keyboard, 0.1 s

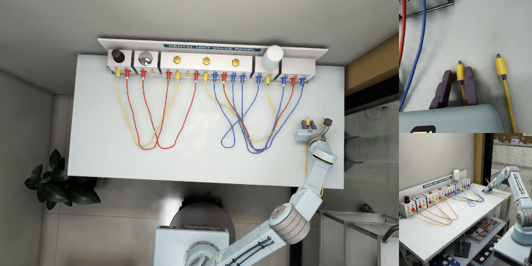R 466 1248 149, 2 64 77, 100 0 -3, 25. Base. Camera 1264, 0 100 9, 100 0 0

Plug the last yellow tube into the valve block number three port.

> x25
